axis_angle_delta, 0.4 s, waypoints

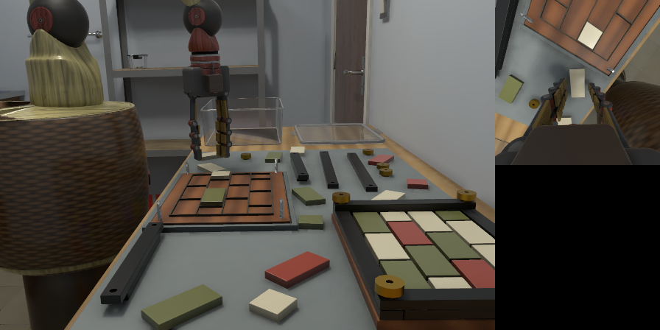R 330 -162 63, 1 -1 -100, -97 -25 -1, 48. Camera 140 -1132 268, 26 93 -24, 96 -28 -3

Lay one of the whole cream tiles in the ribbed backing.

position: 0.0 -0.1 -2.4; rotation: 0.41 0.91 0.04 0.1
